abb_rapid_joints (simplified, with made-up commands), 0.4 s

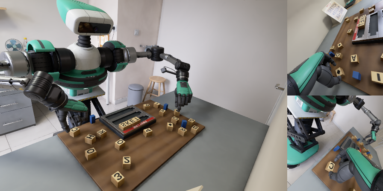R joints 114 77 -97 116 128 -77 -69, 399 -217 53, 0 1 -100, -25 97 1, 23, tips 15 21 124, 15 73 125, 7 44 74, -10 40 66, -21 39 60. L joints 119 73 -106 104 107 -49 -19, 555 253 55, 5 -6 -100, -70 71 -8, 23, tips 15 -20 124, 15 -74 125, 6 -43 74, -10 -40 66, -22 -40 59. Torso joints 170. Base. Camera 910 -423 429, -60 68 -41, 71 69 10
T_ROB_R: MoveAbsJ [113.9,77.0,-97.3,116.2,128.2,-77.0,-68.9], v10, fine, tool0;
T_ROB_R: g_MoveTo 22.9;
T_ROB_R: Set_thumb [15.1,20.6,124.1];
T_ROB_R: Set_index [14.8,73.1,125.2];
T_ROB_R: Set_middle [6.7,43.8,74.0];
T_ROB_R: Set_ring [-9.7,40.4,66.0];
T_ROB_R: Set_little [-21.1,38.9,59.7];
T_ROB_L: MoveAbsJ [119.3,72.7,-105.6,104.3,107.2,-49.0,-18.9], v10, fine, tool0;
T_ROB_L: g_MoveTo 22.9;
T_ROB_L: Set_thumb [14.7,-20.5,124.1];
T_ROB_L: Set_index [14.7,-73.7,125.4];
T_ROB_L: Set_middle [6.1,-43.1,73.9];
T_ROB_L: Set_ring [-9.8,-40.4,66.0];
T_ROB_L: Set_little [-21.7,-39.5,59.0];
Set_torso [169.7];
Set_base [0.0,0.0,0.0];

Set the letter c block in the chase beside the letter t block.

T_ROB_R: MoveAbsJ [113.5,77.0,-97.6,116.5,127.5,-76.8,-68.7], v10, fine, tool0;
T_ROB_R: Set_thumb [14.4,20.0,124.1];
T_ROB_R: Set_index [14.8,73.2,125.1];
T_ROB_R: Set_middle [6.6,44.0,74.1];
T_ROB_R: Set_ring [-9.8,40.4,65.9];
T_ROB_R: Set_little [-21.6,39.5,58.9];
T_ROB_L: MoveAbsJ [119.3,72.7,-105.6,104.3,107.2,-49.0,-18.8], v10, fine, tool0;
T_ROB_L: g_MoveTo 23.3;
T_ROB_L: Set_thumb [14.8,-20.3,124.1];
T_ROB_L: Set_index [14.5,-73.4,125.4];
T_ROB_L: Set_middle [6.0,-43.6,73.8];
T_ROB_L: Set_ring [-9.8,-40.4,66.1];
T_ROB_L: Set_little [-21.6,-39.5,59.1];
Set_base [0.2,-0.2,0.0];
